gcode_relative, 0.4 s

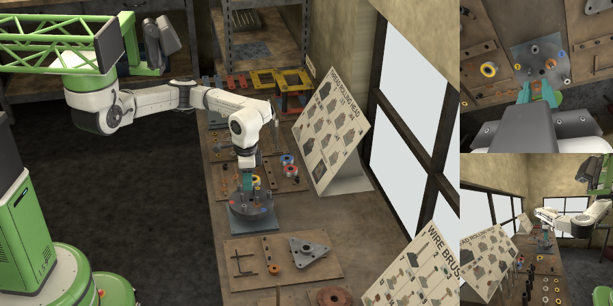R 720 104 930, 0 0 -100, 20 -98 0, 23. Base. Camera 944 -1156 1962, -17 80 -58, 98 18 -5

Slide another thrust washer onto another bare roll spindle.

G91 G1 X-12.2 Y-16.5 Z-5.3 A0.0 B0.0 C0.0 S0.0
